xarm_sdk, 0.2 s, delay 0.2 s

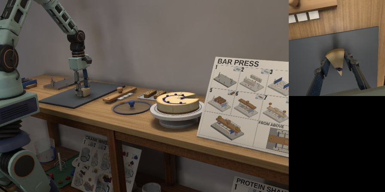R 497 77 40, 0 0 -100, -99 -15 1, 49. Base. Camera -710 -1291 538, 75 60 -29, 61 -79 -8
arm.set_servo_cartesian([496.8, 77.3, 40.0, 179.7, -0.1, -81.2])
arm.set_gripper_position(299)
base.move(0.0, 0.0, 0.0)

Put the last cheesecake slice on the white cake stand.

arm.set_servo_cartesian([497.3, 76.7, 96.6, 179.7, -0.1, -81.2])
arm.set_gripper_position(294)
base.move(0.0, 0.1, 0.0)
